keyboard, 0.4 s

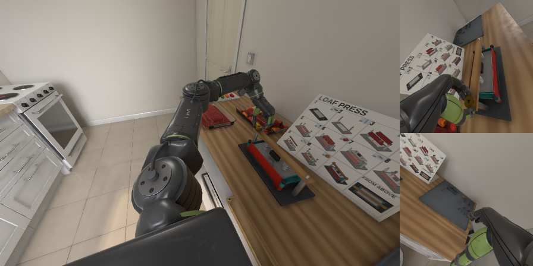R 339 134 -272, 0 100 0, 94 0 33, 96, tips 15 -12 123, 21 106 124, 4 106 125, -12 107 122, -28 104 102. L 287 363 533, -1 100 1, -73 -1 68, 24, tips 15 -26 124, 24 -66 125, 6 -63 124, -10 -43 56, -22 -42 51. Base. Head 71 37. Camera 499, 0 61 80, 100 0 0

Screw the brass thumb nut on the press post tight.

R> d1 L> d1 q13 z14 thumb -1 6 0 index 0 -6 0 middle 0 -10 0 ring 1 3 4 little 1 2 3
